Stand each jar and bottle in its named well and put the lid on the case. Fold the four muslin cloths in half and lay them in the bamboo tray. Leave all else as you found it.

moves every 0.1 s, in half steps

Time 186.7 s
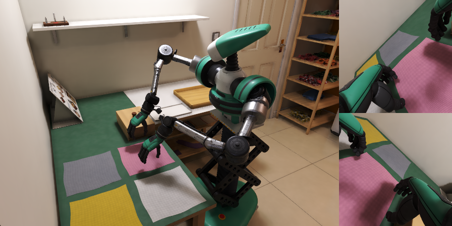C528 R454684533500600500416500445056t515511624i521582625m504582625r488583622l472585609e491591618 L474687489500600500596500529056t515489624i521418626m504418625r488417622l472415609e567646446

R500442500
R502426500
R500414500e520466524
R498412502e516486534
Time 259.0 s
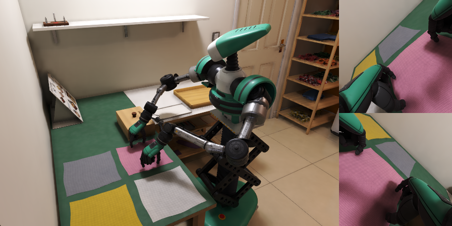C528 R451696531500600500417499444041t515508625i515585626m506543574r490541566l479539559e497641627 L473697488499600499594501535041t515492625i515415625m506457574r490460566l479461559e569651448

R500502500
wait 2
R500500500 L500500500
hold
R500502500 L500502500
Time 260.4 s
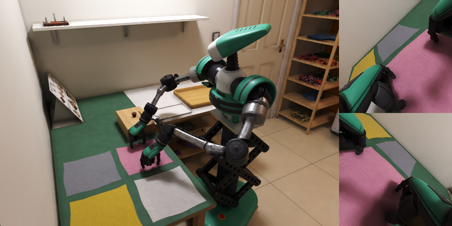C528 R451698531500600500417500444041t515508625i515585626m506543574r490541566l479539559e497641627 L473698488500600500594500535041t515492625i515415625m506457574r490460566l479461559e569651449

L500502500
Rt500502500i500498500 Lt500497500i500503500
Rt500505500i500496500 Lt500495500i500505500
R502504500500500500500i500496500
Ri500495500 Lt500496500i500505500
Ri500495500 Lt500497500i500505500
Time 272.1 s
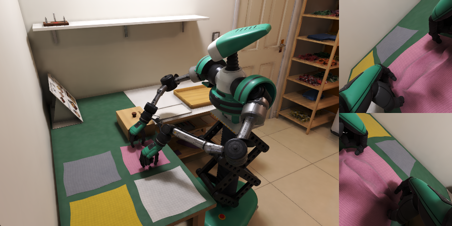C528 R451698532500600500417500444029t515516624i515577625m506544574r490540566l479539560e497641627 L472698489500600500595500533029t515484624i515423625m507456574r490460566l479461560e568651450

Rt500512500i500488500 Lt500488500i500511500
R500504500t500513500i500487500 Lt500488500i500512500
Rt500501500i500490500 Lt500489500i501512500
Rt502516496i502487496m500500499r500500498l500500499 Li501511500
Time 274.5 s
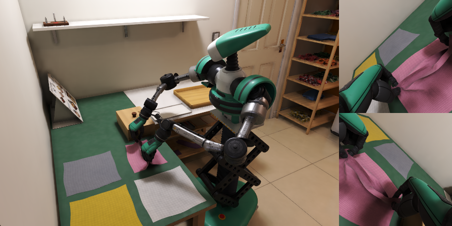C528 R451692532500600500417500444000t511538623i517552624m506545563r490543556l478542551e496639628 L472692489500600500595500533000t515460623i516445624m507455563r490458556l478458551e567650449

R500464500 L502464500i502514495
R500462500 L500462500
R500462500t505514496 L498462500
R500464500 L500462502
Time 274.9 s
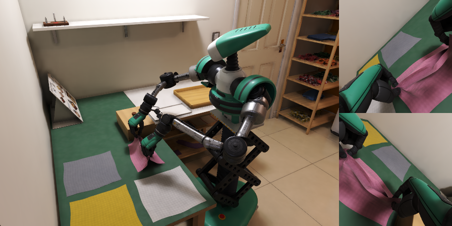C528 R451683532500600500417500444000t511538623i517552624m506545563r490543556l478542551e495637628 L472684489500600500594500533000t515460623i516446624m507455563r490458556l478458551e565647448

R500464500e494482501 L500464502e493482494
R500464500e494480501 L500464500
R500470500i503486494 L500470500
R500476500 L500474500
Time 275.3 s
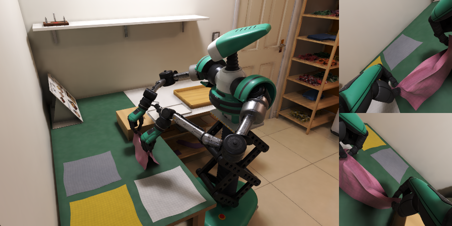C528 R451677532500600500417500444000t511539623i517552624m506545563r490543556l478542551e494633629 L472677489500600500595500533000t515460623i516446625m507455563r490458556l478458551e564644447

R500480500 L500482500
R500486500 L500486500
R500492500
hold
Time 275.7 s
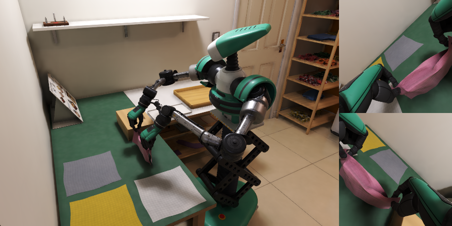C528 R451673532500600500417500444000t513539623i519552624m506545563r490543556l478542551e494632628 L472674489500600500595500533000t515460623i516446625m507455563r490458556l478458551e563643447

hold
hold
hold
hold
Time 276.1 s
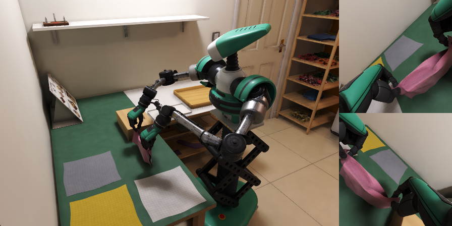C528 R451673532500600500417500444000t513539623i519552624m506545563r490543556l478542551e494632628 L472674489500600500595500533000t515460623i516446625m507455563r490458556l478458551e563643447

hold
hold
hold
hold
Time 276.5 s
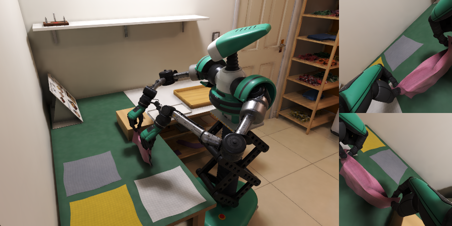C528 R451673532500600500417500444000t513539623i519552624m506545563r490543556l478542551e494632628 L472674489500600500595500533000t515460623i516446625m507455563r490458556l478458551e563643447

hold
hold
hold
hold
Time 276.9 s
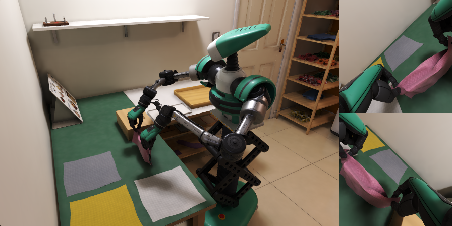C528 R451673532500600500417500444000t513539623i519552624m506545563r490543556l478542551e494632628 L472674489500600500595500533000t515460623i516446625m507455563r490458556l478458551e563643447

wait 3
R500494500500500502500 L500492498500502502500
R498486498497502504500 L497484495499502504500
R495478493497502505500 L496476491497502505500
R493474493497502505500 L494472489497502505500
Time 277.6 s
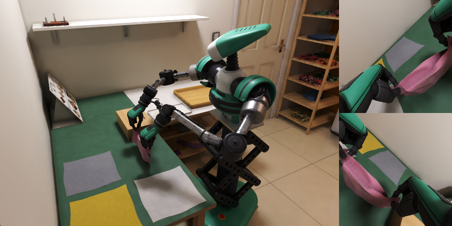C528 R451671532498600499416498445000t513539623i519552624m506545563r490543556l478542551e494632628 L471672488498600499595502532000t515460623i516446625m507455563r490458556l478458551e563642446

R494470491497502505500 L493468486496504507500
R496468491496504507500 L491466486496504507500
R496468491496504507500 L491466486496504507500
R494468491496504507500 L493464486496502507500
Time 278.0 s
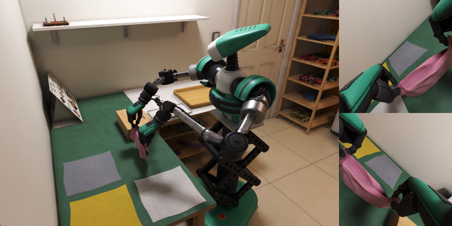C528 R449664530493600497415492447000t513539623i519552624m506545563r490543556l478542551e493631627 L469664485493600497595508529000t515460623i516446625m507455563r490458556l478458551e564640445

R494468491496502507500 L493464486496502507500
R494468491496502509500 L493466486496504507500
R494468491496504509500 L493466486496504507500
R494468491496504507500 L493466486496504509500
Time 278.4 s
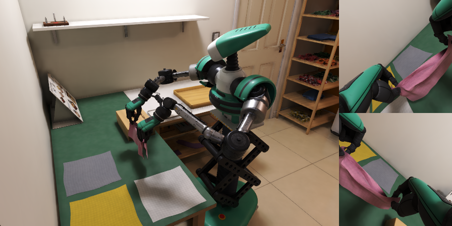C528 R447658528486599494415485449000t513539623i519552624m506545563r490543556l478542551e492629625 L467657482487599494595514526000t515460623i516446624m507455563r490458556l478458551e564638444

R494468491496502507500 L492466488498502508500
R495472493496502507500 L492468488496502507500
R497478495499502506500 L494474491497502505500e502486492
R497484495499502504500e496488497 L495482493499502504500
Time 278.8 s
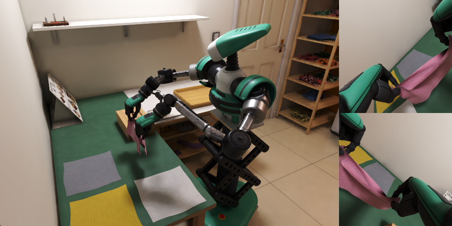C528 R446652526482598492415480451000t513539623i519552624m506545563r490543556l478542551e491628624 L465650480482598492595520524000t515460623i516446625m507455563r490458556l478458551e564636443

R498490498
L500496498
hold
hold
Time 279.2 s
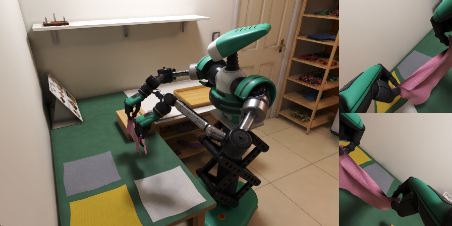C528 R446651525481598492415479452000t513539623i519552624m506545563r490543556l478542551e491627624 L465649479481598493595520524000t515460623i516446625m507455563r490458556l478458551e565635442

L500500500
hold
B500500499
B499499494
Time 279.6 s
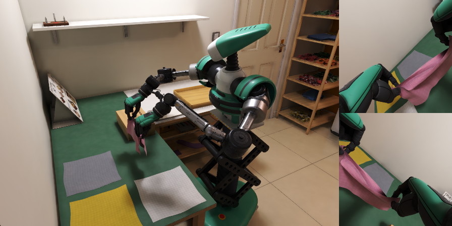C528 R446651526481598492415479452000t513539623i519552624m506545563r490543556l478542551e491627624 L465649479481598493595520524000t515460623i516446625m507455563r490458556l478458551e565635442

B498498487
B497497480
B496497474
B495496467
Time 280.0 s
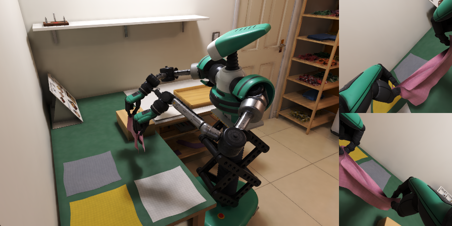C528 R445651533480598493413479455000t513539623i520552624m506545563r490543556l478542551e496627631 L462649486481598494596520520000t515460623i516446625m507455563r490458556l478458551e559635445

B494495460
B493494453
B491493447
B490492441
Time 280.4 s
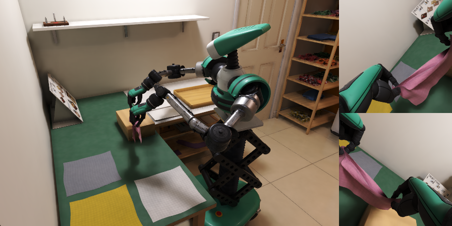C528 R445651558480598496407479468000t513539623i520552624m506545563r490543556l478542551e508627646 L455649509480598496598520506000t515460623i516446625m507455563r490458556l478458551e546635454

B490492436
B490492431
B488491427
R500500500 B487490423
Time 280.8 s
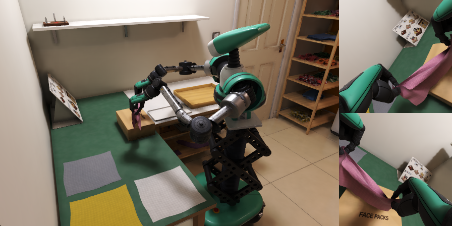C528 R451651592479598500403479487000t513539623i520552624m506545563r490543556l478542551e531627666 L451649541480598500597520486000t515460623i516446625m507455563r490458556l478458551e530635470

B487490420
B487490418
B487490416
L500500498500500502500 B486490414
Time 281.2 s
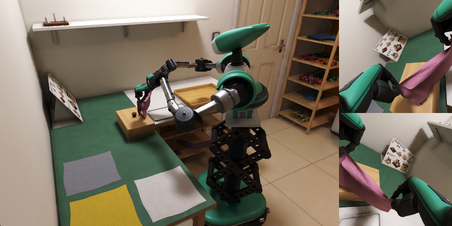C528 R468651630480598505403479511000t513539623i520552624m506545563r490543556l478542551e562627683 L456649581480598505591520463000t515460623i516446625m507455563r490458556l478458551e515635493

B486490413
L502498498 B486489412
B486489413
B486489414
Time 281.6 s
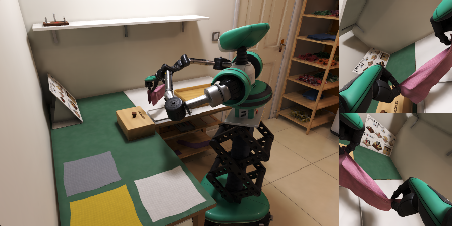C528 R491651661481598509408479533000t513539623i520552624m506545563r490543556l478542551e599627692 L468649616481598509580521444000t515460623i516446625m507455563r490458556l478458551e505635520

B487490416
B487490418
B487490421
B488491424
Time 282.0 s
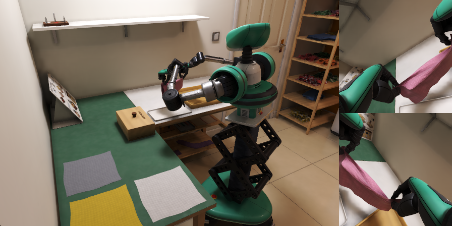C528 R527651691485598514420479556000t512539623i520552624m506545563r490543556l478542551e635627692 L493649654484598514562521424000t515460623i516446625m507455563r490458556l478458551e503635548

B489491428
B489492432
B490492437
B491493442
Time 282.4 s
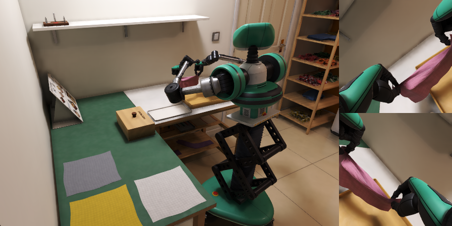C528 R558651706488598517433479571000t512539623i520552624m506545563r490543556l478542551e665627685 L518649677487598517546521413000t515460623i516446625m507455563r490458556l478458551e506635571

B492493448
B493494454
B494495461
B495496467
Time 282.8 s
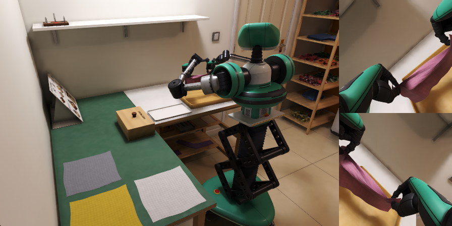C528 R582651713490598518443479580000t512539623i520552624m506545563r490543556l478542551e684627678 L537649689490598519533521408000t515460623i516446625m507455563r490458556l478458551e510635586

B496497474
B497497482
B498498489
hold
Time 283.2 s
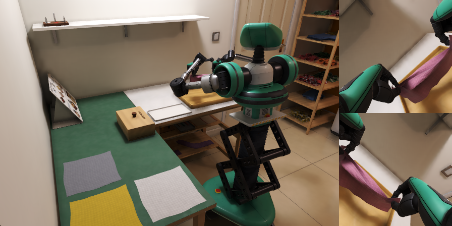C528 R592651714491598519448479583000t512539623i520552624m506545563r490543556l478542551e692627673 L546649694491598519528521406000t515460623i516446625m507455563r490458556l478458551e513635592

hold
hold
hold
hold
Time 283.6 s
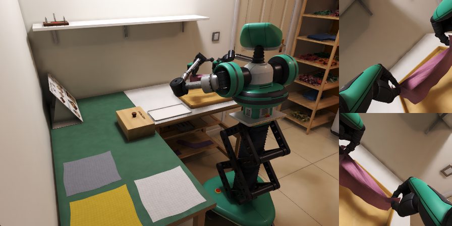C528 R592651715491598519448479583000t512539623i520552624m506545563r490543556l478542551e692627673 L546649694491598519528521406000t515460623i516446625m507455563r490458556l478458551e513635592

hold
R496502507 L496500507
R492504517 L492502517
R488506530 L488504528
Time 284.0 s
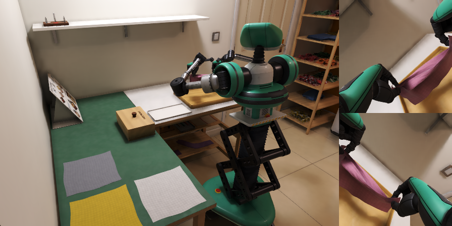C528 R591651715491598519448479583000t512539623i520552624m506545563r490543556l478542551e691627673 L546649695491598519528521406000t515460623i516446625m507455563r490458556l478458551e514635593

R484508538 L484506538
R483508543 L481506543
R481510545 L479506543
R483510545 L481506543
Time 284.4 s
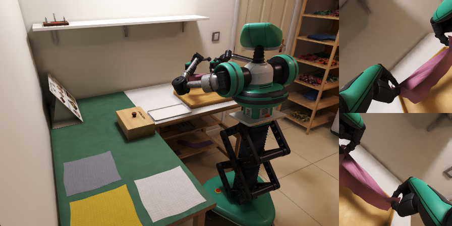C528 R587653725492598518448480583000t512539623i520552624m506545563r490543556l478542551e686628674 L542651704491598519528520406000t515460623i516446625m507455563r490458556l478458551e516635598

R481510545 L481508545500498500500
R483508545 L481508545
R483508545 L481506545
R480508547502498500500 L481506543
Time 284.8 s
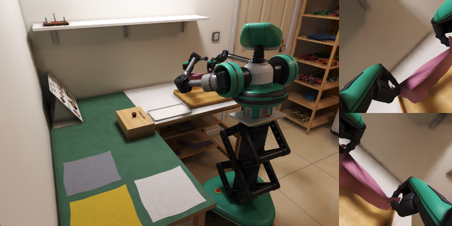C528 R584655733492598518448480583000t512539623i520552624m506545563r490543556l478542551e679628675 L538653712491598518528520406000t515460623i516446625m507455563r490458556l478458551e521634604

R481510545e469492502 L479508543
R483516542 L479514541
R486526538 L482522537
R487536532 L485532532
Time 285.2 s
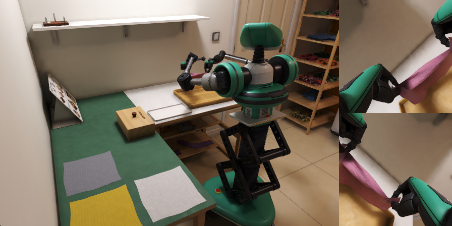C528 R580659743492598518447480583000t512539623i520552624m506545563r490543556l478542551e672627675 L534656722491598518528520406000t515460623i516446625m507455563r490458556l478458551e525633609

R489540524 L487538524
R495544515 L491542514504498501500
R498542508504500503500 L497542505e501514496
R502534502 L500536500504500501500e497510493
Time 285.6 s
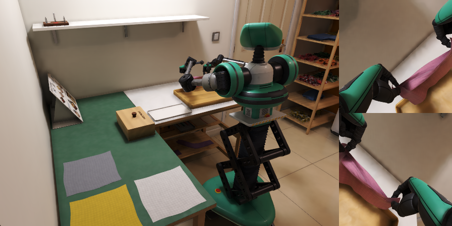C528 R578668747491598519447479582000t512539623i520552624m506545563r490543556l478542551e669631674 L533665726491598519529521407000t515460623i516446625m507455563r490458556l478458551e528635610

R502528498504500501500 L498526498
R502518498 L500516498
R503514496502500500500 L501514494502500502500
R503512495504500503500 L502514492504500503500
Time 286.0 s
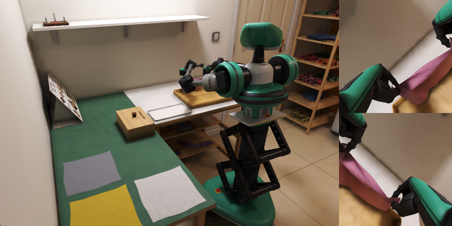C528 R578673747490597521448477582000t512539623i520552624m506545563r490543556l478542551e669633674 L533669726490597521528523407000t515460623i516446625m507455563r490458556l478458551e527637609

R504516491504500503500 L502518490505500503500
R506518489505500503500 L504520489507500504500
R507518487507500504500 L505520485507500504500
R507520487507500504500 L508520483507500504500
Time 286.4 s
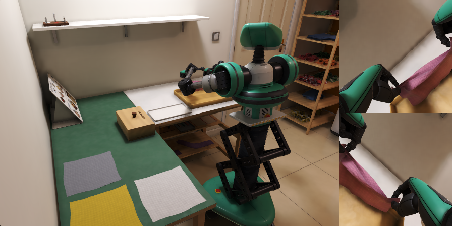C528 R579676745488596525448473581000t512539623i520552624m506545563r490543556l478542551e673636673 L534673724488596525528528408000t515460623i516446625m507455563r490458556l478458551e526640605

R507518485507500504500 L508518481507500504500
R508516483507500504500 L508520481507500504500
R509514484507500504500e523510497 L508518481507500504500
R509516484507500504500e521510496 L508518481507500504500
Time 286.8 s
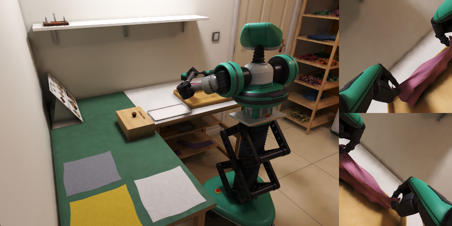C528 R580680742486594530449467579000t512539623i520552624m506545563r490543556l478542551e677639672 L535677720486594531527534410000t515460623i516446625m507455563r490458556l478458551e524644601

R509516484507500504500e520514494 L508518481507500504500
R508516483507500504500e518516491 L508518481507500504500
R508514483509500504500e518516491 L508518481507500504500
R508516481507500504500 L508516481507500504500
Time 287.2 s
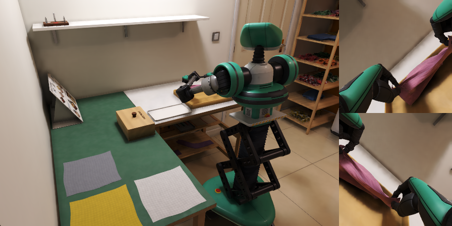C528 R582683739484592535450462578000t512539623i520552624m506545563r490543556l478542551e681642670 L537680717484592535526539412000t515460623i516446625m507455563r490458556l478458551e523648596

R508514481507500504500 L510516482507500504500
R509514484507500504500 L508518481507500504500
R509514484507500504500 L508518481509500504500
R508516481507500504500 L508518481507500504500
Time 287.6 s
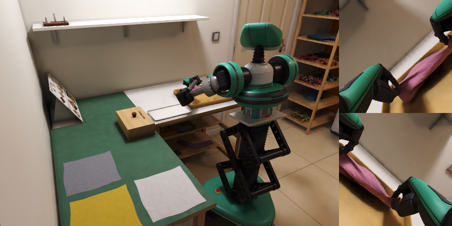C528 R583686736481590541451456575000t512539623i520552624m506545563r490543556l478542551e685646668 L538684713481590541525544414000t515460623i516446625m507455563r490458556l478458551e522652591

R508514481507500504500 L508516481507500504500
R510514482507500504500 L508516481507500504500
R510514482507500504500 L508518479507500504500
R508514481507500504500 L510518480507500504500
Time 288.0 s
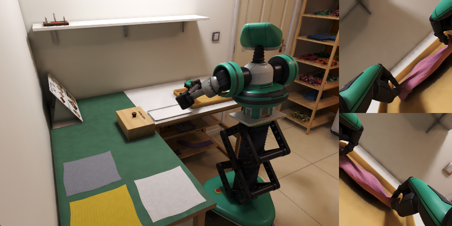C528 R585689732479586546453450572000t512539623i520552624m506545563r490543556l478542551e688649665 L540688709479586546524550417000t515460623i516446625m507455563r490458556l478458551e522656587

R508512483507500504500 L510516482507500506500e498510481
R508512483507500504500 L510516482507500506500
R508512483507500504500 L508514483505500503500
R507510487505500503500 L507512485506500501500
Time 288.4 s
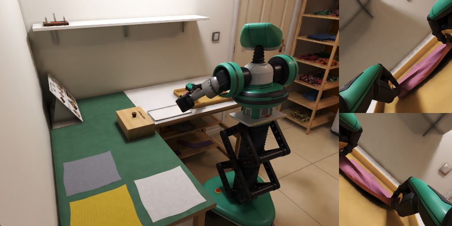C528 R587692728477583551454445569000t512539623i520552624m506545563r490543556l478542551e690653662 L542691705476583550522555420000t515460623i516446625m507455563r490458556l478458551e522658583

R506506491 L504508489
R503502495502500500500
R500502498
hold
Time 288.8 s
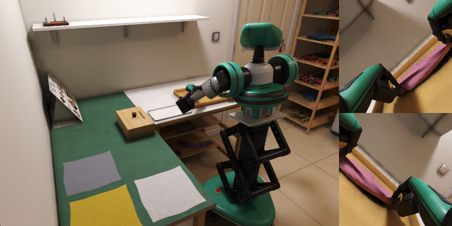C528 R587692727476582552454443568000t512539623i520552624m506545563r490543556l478542551e691654661 L543692704476582552522557421000t515460623i516446625m507455563r490458556l478458551e523659581

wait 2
L500500498
R502498498t504506498i499493497m500499503r500499502l500499501 Lt501493497i501507497m500500502r500501502l500501501
Rt503493500i497508500m500498507r500499504l501499503e504494503 L501500496t500507500i499494500m500501503r500502506l501502505
R503500496t503484501i497518501m500499507r500497507l501498507 Lt500516501i499484501m499501509r500503506l501502508
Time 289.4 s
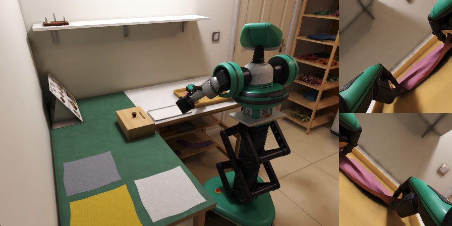C528 R588693727476582552454443568000t514536623i518555624m506543567r490542559l479540553e692653662 L543693703476582552522556421000t515463623i516443624m507456566r490459560l479460554e523659581

Rt502483501i496520501m500500506r500498507l500499504 Lt500518501i499482501r500501507
Rt500489501i498513501m500500502r500499505 L502498498t500512501i499488501
R500498498i499504500m500500502l500500502 L503498496i499496500m500500503r500499503l500500502
R501498496m500500502r500500502 L503500496
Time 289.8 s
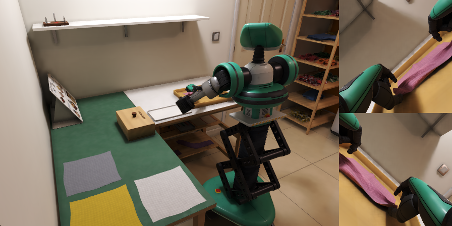C528 R588693726476582552454443568020t515522624i515572625m506544571r490540565l478540557e692653662 L543692703476582552522556421021t515478624i515428625m506456573r490460565l479461559e522659581

R504498493 L504498493
R506496489m500500502l500500501 L506496489m500500501
R509494484 L508496483i500501500
R513494478498500500500l501500501 L508494479500500502500
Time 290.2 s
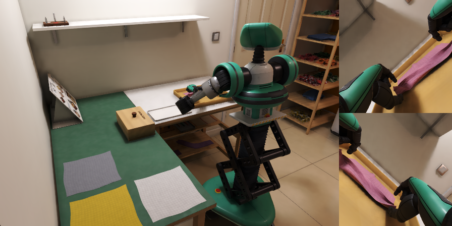C528 R589692724476582552454443568021t515522624i515572625m507543574r490540566l478539559e694653661 L544692700476582552522556421021t515478624i515428625m506456574r490459566l479461560e522659579

R511494474 L509492475498500502500
R511492474496500497500 L511490476496500499500
R511488476495500497500 L511488478495500497500
R510482480495500497500 L508482481495500497500
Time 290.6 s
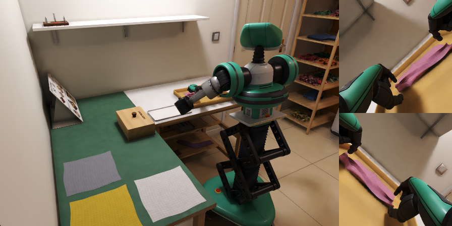C528 R591690719477584550454446570021t515522624i515572625m507543574r490540566l479539559e697653660 L546690696477583550523555419021t515478624i515428625m506456574r490459566l479461560e520659576

R507476485493498496500 L505476487493500496500
R506472491491500496500e507476514 L504470493491500496500
R503468495491500496500 L502470498489500496500
R503470496489500494500 L502470500489500496500e487478514
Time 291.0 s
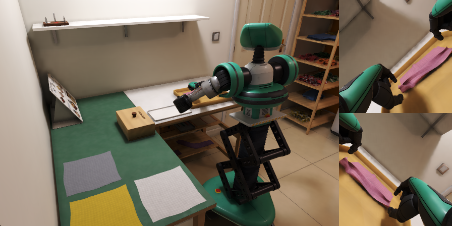C528 R593684716480587544452452573021t515522624i515572625m507543574r490540566l479539559e699648662 L547684694479588544524548416021t515478624i515428625m506456574r490459566l479461560e518656577

R500468498489500494500 L502468500491500494500
R500466498491500496500 L500466500491500494500
R501468496491500496500 L500468500489500496500
R502470498489500494500 L500468500489500496500
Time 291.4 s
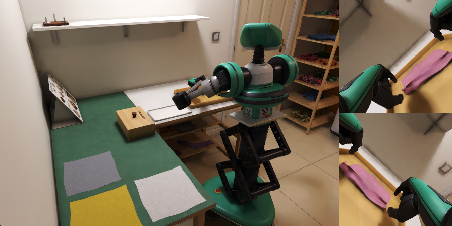C528 R593678715483591537450459577021t515522624i515572625m507543574r490540566l479539559e699645665 L547678693482591537526541412021t515478624i515428625m506456574r490459566l479461560e517652580

R500470500491500494500 L500470500491500496500
R500470498491500496500 L500472500493500496500
R501476496493500496500 L500478500493500496500
R500484498495500497500 L500482500495500497500
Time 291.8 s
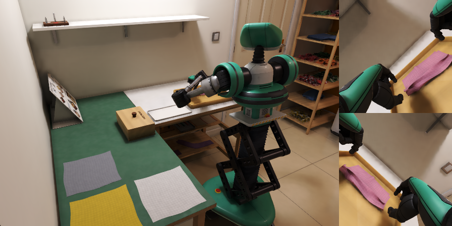C528 R593673715485594532449465579021t515522624i515572625m507543574r490540566l479539559e698642667 L547673693485593532527535410021t515478624i515428625m506456574r490459566l479461560e516650583

R500490498
hold
hold
hold
R500496498496500499500t500494500i500506500 L500496498496500497500t500505500i500494500
